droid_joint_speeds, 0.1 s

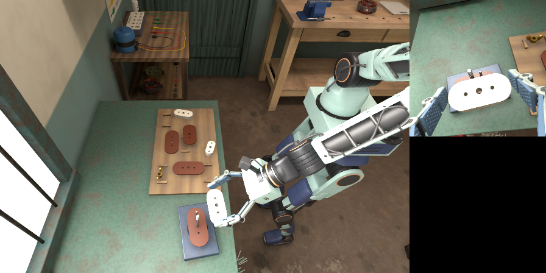R joints -94 47 -51 122 18 -4 -144, 470 331 158, 69 6 -72, 13 -99 5, 102. Torso joints 411. Base. Camera 533 640 814, -4 -65 -76, -100 2 3

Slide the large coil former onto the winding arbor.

[0.24, 0.06, 0.10, -0.24, -0.08, 0.07, -0.01, 0.34, 0.000, 0.000, 0.000, 0.00]
